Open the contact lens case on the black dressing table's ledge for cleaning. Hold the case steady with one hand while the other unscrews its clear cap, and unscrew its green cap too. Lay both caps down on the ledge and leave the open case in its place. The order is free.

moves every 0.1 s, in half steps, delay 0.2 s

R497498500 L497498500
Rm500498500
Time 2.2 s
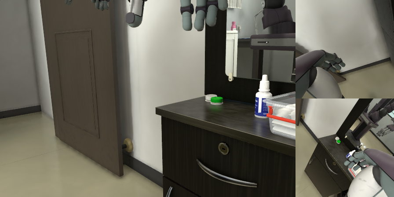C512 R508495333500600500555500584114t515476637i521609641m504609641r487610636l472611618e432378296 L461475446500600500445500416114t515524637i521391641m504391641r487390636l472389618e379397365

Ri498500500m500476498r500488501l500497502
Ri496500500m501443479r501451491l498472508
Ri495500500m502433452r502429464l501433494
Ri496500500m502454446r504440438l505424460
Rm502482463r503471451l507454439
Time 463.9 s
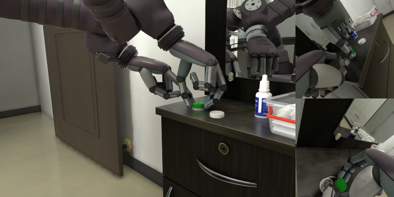C512 R530538407504600502599496486022t515523640i524560640m506560640r491533568l478532561e460452329 L511544421527596494405528516000t535412605i530383640m505469567r491471561l479469556e393481391

Rt504537486r500501496l500501497
Rr500501497l500501497
Rr500501497l500501497
hold
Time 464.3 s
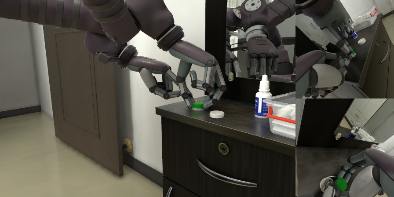C512 R530538407504600502599497486021t515524639i525559640m506560640r491534563l478533557e460452329 L511544421527596494405528516000t535412605i530383640m505469567r491471561l479469556e393481391

Rr500501497l500501497 Li495528506
hold
Rr500501497l499501498
Li495528506
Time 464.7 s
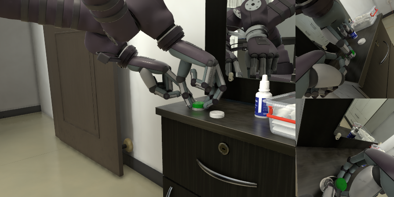C512 R530538407504600502599497486021t515524640i525559640m506560640r491535560l478534554e460452329 L511544421527596494405528516000t535412605i530383640m505469567r491471561l479469556e393481391

hold
Rr500501500l500501499
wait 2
R497496500500492500500t505540484i495480492m500480490
R497496500500484500500
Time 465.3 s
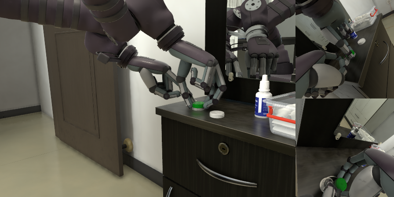C512 R530538407504600502599497486021t515524640i525559640m506560640r491536558l477535552e460452329 L511544421527596494405528517000t535412605i529383640m505469567r491471561l479469556e393481391

R496496499500476500500 L487544499
R496496499500474500500e500494476 Li495527506
R496496499500480500500t503541483i497478491m498479490
hold
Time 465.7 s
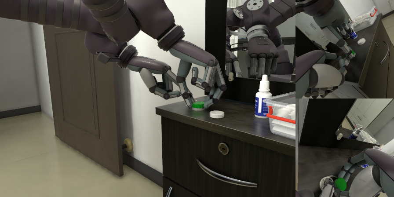C512 R530538407504600502600497493021t516524640i523560641m507560640r491536558l477535552e459451328 L511544421527596494405528517000t535412605i529383640m505469567r491471561l479469556e393481391

hold
hold
Rt500540484i497477490 Li496526506
R496498502
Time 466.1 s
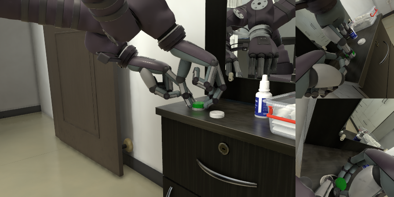C512 R530538407503600503600496501020t518525639i523561641m505559641r491536558l477535552e460450325 L511544421527596494405528517000t535412605i529383640m505469567r491471561l479469556e393481391

R494498500500490500500t502551474i496471485m500474485
R494498500500472500500t503553471i495469484m500473484 L489546501
R493496499500452500500t502554471m500473484 L490546502
R494498495500438500500m502472483 L490546502i496525506
R491498495500428500500 L492546500
